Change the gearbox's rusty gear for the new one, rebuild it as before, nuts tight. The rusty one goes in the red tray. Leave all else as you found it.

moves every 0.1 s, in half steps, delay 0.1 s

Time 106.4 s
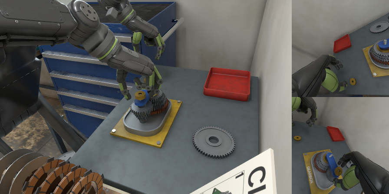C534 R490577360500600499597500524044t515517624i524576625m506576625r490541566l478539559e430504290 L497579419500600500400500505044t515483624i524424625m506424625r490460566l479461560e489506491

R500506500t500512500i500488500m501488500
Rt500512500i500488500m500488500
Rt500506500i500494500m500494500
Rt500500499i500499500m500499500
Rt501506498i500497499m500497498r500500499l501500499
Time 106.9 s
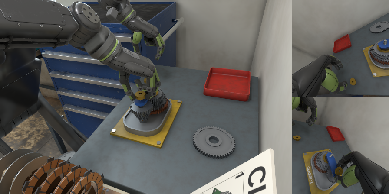C534 R490578360500600499597500524023t515527625i524565626m506565626r490541566l478539559e430505291 L497579419500600500400500504044t515483624i524424625m506424625r490460566l479461560e489506491

Rt501513496i499494498m499494497r500500497l501500497
Rt502517495i499493497m499492496
Rr500500497l501500497
R498494501i499492498m500492497r500500497l500500498
R498492501t501515496l500500498
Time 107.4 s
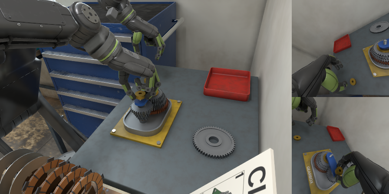C534 R490578360500600499597500524020t515528623i524564625m506563625r490540563l479539556e430505291 L497579419500600500400500504044t515483624i524424625m506424625r490460566l479461560e489506491

R497492499r500500497l500500498
R497494499l500501498
Rr499501497l500501498
hold
R499496498
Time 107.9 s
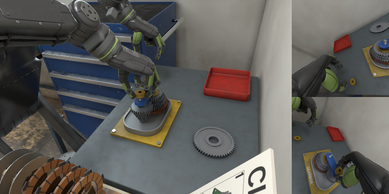C534 R490577360500600499597500524020t515528624i524564625m506563625r490541559l479540553e430504291 L497579419500600500400500504044t515483624i524424625m506424625r490460566l479461560e489506491

Rr500501498l500501499
hold
hold
R496476500 Lt500501500i500499500m500499500
R489458496500504500500
R473464487500514500500
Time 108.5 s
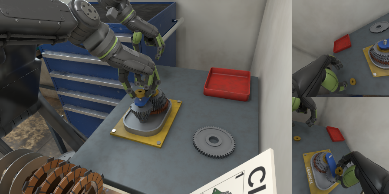C534 R490576360500600499597500524020t515528624i524563625m506563625r490542556l478541552e430503290 L497579419500600500400500504044t515483624i524424625m506424625r490460566l479461560e489506491

R455484478500524500500
R444510470500530500500
R439532468500534500500
R439544468500536500500
R439548468500534500500 L497498495500502500500
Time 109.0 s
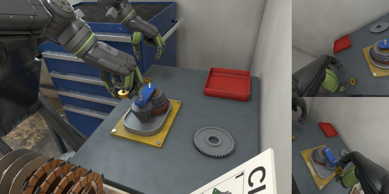C534 R479574354500600500600500502020t515528624i524563625m506563625r490542556l478541552e424504286 L497579419500600500400500505045t515484624i524423625m506423625r490460566l479461560e489506491

R438550466500534500500 L496494475500506500500e513494473
R439550468500534500500 L495490451500510500500e525492447
R441558467498534501500 L496488421500516500500e534492426
R445568472498530501500 L493488403500518500500e536496408
R466564481500520500500e489542505 L490482397500520500500
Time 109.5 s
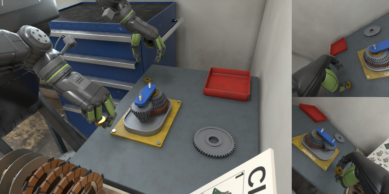C534 R463589346500600500595500470020t515528624i524563625m506563625r490542556l478541552e417517283 L497578409500600500401500512045t515484624i524423625m506423625r490460566l479461560e494505481

R484560495e534492519 L490480397500520500500
R495546503e565458530 L493484398500520500500
R500526500e558456531 L496486399498520501500
R499512498e532474519 L493506403498520501500
L491528412498518501500
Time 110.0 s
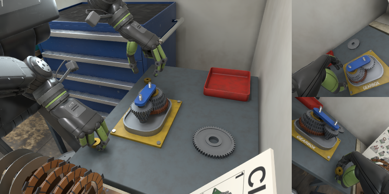C534 R459603343501600500592500461020t515528624i524563625m506563625r490542556l478541552e425515288 L496574381500600501405500530045t515484624i524423625m506423625r490460566l479461560e500503456

R497502499 L494540440498512501500
L497540472499506498500
L499526494
hold
L499500503498500501500
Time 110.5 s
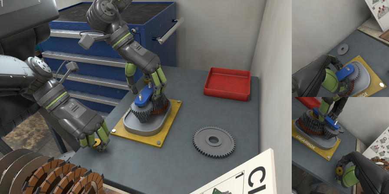C534 R459603343500600500592500461020t515528624i524563625m506563625r490542556l478541552e426514289 L495583367500600501408500539045t515484624i524423625m506423625r490460566l479461560e500510444

Rt503515496i498492497m500493498r500501499l500501499
hold
L498498501
hold
hold
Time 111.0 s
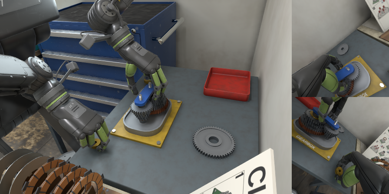C534 R459603343500600500592500461020t515528624i523563625m506563625r490543556l478542551e426514289 L495583367500600500408500539045t515484624i524423625m506423625r490460566l479461560e500510444

L501498502
hold
hold
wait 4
Lt500488500i500511500m500511500
L499498503i500512500
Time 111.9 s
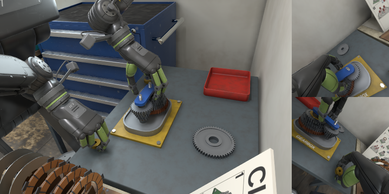C534 R459603343500600500592500461020t515528624i523563625m506563625r490543555l478542551e426514289 L495583367500600500408500539045t515483624i524423625m506423625r490460566l479461560e500510444

Lt500489500i500512500m500511500
Rt501515496 Lt501500500i500500499m500499500
Lt501494498i499501499m500501499r500500499l500500499
L498498501t501487496i499504498m500504497r500500497l500500497
Lt501485496i499507499m500507498
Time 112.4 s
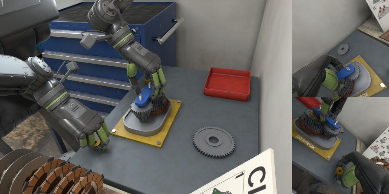C534 R459603343500600500592500461020t515528624i523563625m506563625r490543555l478542551e426514289 L495583367500600500408500539027t515474624i523432625m506432625r490460565l479461559e500510445

Lt501485496i499509498m499508497r500500497l501500497
Lm499508498r500500497l501499498
Ll501499498
Lr500500497l500500498
hold
Lr500499497l500500498
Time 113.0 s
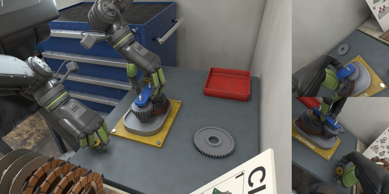C534 R459603343500600500592500461020t515528624i523563625m506563625r490543555l478542551e426514289 L495583367500600500408500539025t515473624i523433625m506433625r490460560l479460554e500510444

R498498501
hold
Lr500499498l500499498
hold
Rt501514497i499493499m500494498
Rt500506499i500497499m500498499 L498494501t501485496r499498499l500499500
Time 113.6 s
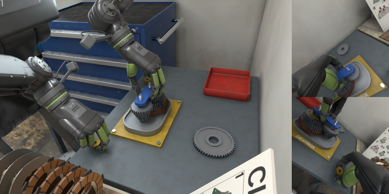C534 R459603343500600500592500461020t515528624i523563625m506563625r490543555l478542551e426514288 L495583367500600500408500539025t515473624i523433625m506433625r490458556l478459551e500510444

Rt500499500i500501500m500501500 L499492503
R498500501t500497500i500503500m500503500 L499480503
R496502502500498500500t500495500i500504500m500504500e507494505 L499466503
Rt500485500i500515500m500517500r500499504l501498503e510490506 L499454503
R498498501t501470499i501530499m500529499l500499503 L501450506
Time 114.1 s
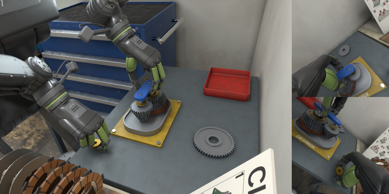C534 R459603343500600500593500462026t515525624i524567625m506567625r490543556l478542551e426513289 L495578367500600500408500539025t515473624i523433625m506433625r490457556l478458551e500508445

R501480502t501469499i500531498m500532498r500498507l500499503e493496495 L510454529
R505458504t500485499i499519498m500524497r500499504l501497504e485492488 L522462552
R515434512500496500500t500501500i499501500m500503500l501498504e490472489 L532480576499500498500
R527422518500492500500t500507501i500494502m500493502r500500502 L537506591
R537418524500492500500t500505501i500493502m500490502r500500502l500500502 L541526594e484506600
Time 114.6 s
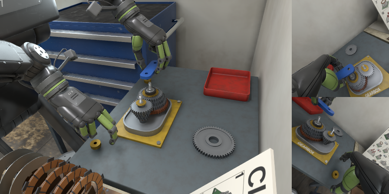C534 R461593344500600500593500464083t515499624i523596624m506599624r490541563l479539557e425509287 L501569380500600500408501539025t515473624i523433625m506433625r490457556l478458551e500501458

R542418526500490500500r500500502l500500502 L543538593e476510598
R547424526500490500500r500500502 L541542589e470514591
R550430528500488500500 L537544587e467514584
R557450534500486500500 L536544585e463516577
R569472539499484498500 L537546587e460514572
